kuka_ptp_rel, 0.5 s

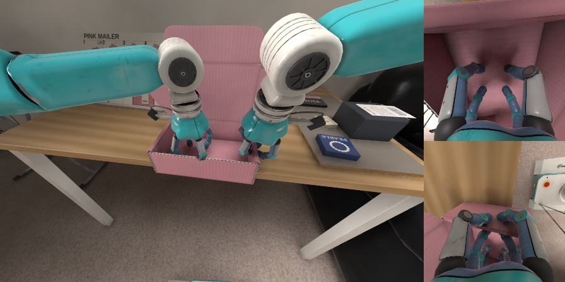R joints 72 34 -87 108 54 -77 -35, 419 -89 798, 28 0 -96, -62 76 -18, 12, tips 0 -14 119, 15 0 119, 0 12 117, -11 0 117. L joints 54 21 -62 90 50 -90 -76, 438 59 769, 11 -3 -99, 83 55 7, 47, tips 0 31 123, 30 0 124, 0 -30 123, -30 0 123. Torso joints 432. Base. Head 2 40. Camera 162 3 1034, 77 3 -64, 4 -100 0

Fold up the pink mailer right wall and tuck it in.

R: PTP_REL {A1 0.00, A2 -0.05, A3 -0.01, A4 -0.05, A5 0.01, A6 -0.01, A7 0.00}
R: GRIP(0.0)
L: PTP_REL {A1 -2.58, A2 13.13, A3 13.48, A4 15.14, A5 12.94, A6 -1.87, A7 -1.59}
L: GRIP(50.3)
L: SET_index({index_x 1.1, index_y 0.0, index_z -1.3})
